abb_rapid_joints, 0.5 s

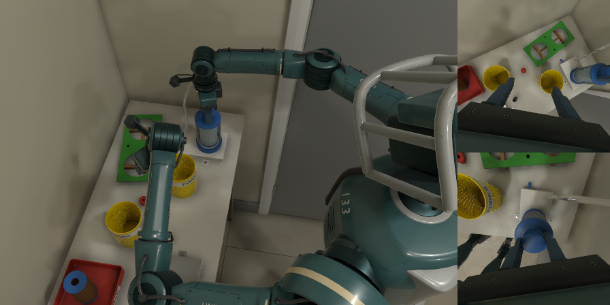R joints 84 12 -89 45 86 -87 164, 615 -130 177, -1 0 -100, 76 -65 -1, 43. L joints 68 29 -56 95 -127 95 41, 569 127 267, 42 -8 -90, -19 -98 0, 76. Torso joints 460. Base. Camera 89 439 1106, 34 -44 -83, -78 -62 1
T_ROB_R: MoveAbsJ [84.5,12.5,-88.8,45.4,86.5,-86.7,163.8], vmax, fine, tool0;
T_ROB_R: g_MoveTo 42.6;
T_ROB_L: MoveAbsJ [68.1,28.9,-55.7,95.1,-126.5,95.2,41.1], vmax, fine, tool0;
T_ROB_L: g_MoveTo 76.5;
Set_torso [460.2];
Set_base [0.0,0.0,0.0];

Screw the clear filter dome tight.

T_ROB_R: MoveAbsJ [88.3,13.8,-88.4,48.3,87.8,-89.7,165.1], vmax, fine, tool0;
T_ROB_R: g_MoveTo 71.9;
T_ROB_L: MoveAbsJ [67.6,29.0,-55.9,95.2,-126.8,94.8,41.2], vmax, fine, tool0;
Set_torso [464.2];
